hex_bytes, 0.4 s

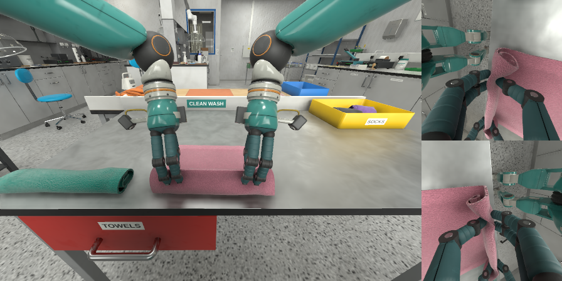R 80 209 219, -13 90 -41, -4 -42 -91, 6, tips 0 -16 144, 12 6 146, -12 7 147. L -75 209 222, 13 90 -42, -4 42 90, 7, tips 0 15 144, 12 -10 146, -12 -9 146. Base. Head 0 30. Camera 1064, 0 50 87, 100 0 0

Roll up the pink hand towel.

7FA72B7E051B7D28A7FFF8008008008008008008008008007E58F67EEAD27CA761FFF800800800800800800800800800800800800800800
